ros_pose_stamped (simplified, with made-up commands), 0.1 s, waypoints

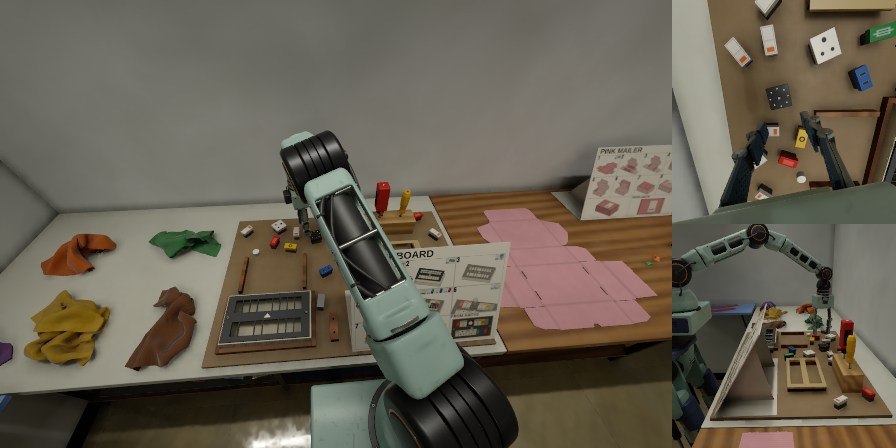R 639 196 108, -1 -1 -100, -97 -25 1, 58. Base. Camera 0 130 780, 69 -5 -73, -8 -100 0
pose: {position: {x: 0.6389, y: 0.1961, z: 0.1082}, orientation: {x: 0.790, y: -0.613, z: 0.000, w: 0.005}}
gripper: {position: 0.0582}
base: {forward: 0.0000, left: 0.0000, turn_left: 0.000}

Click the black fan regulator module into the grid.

pose: {position: {x: 0.6407, y: 0.2045, z: 0.0975}, orientation: {x: 0.781, y: -0.625, z: 0.001, w: -0.002}}
base: {forward: -0.0002, left: 0.0001, turn_left: 0.000}
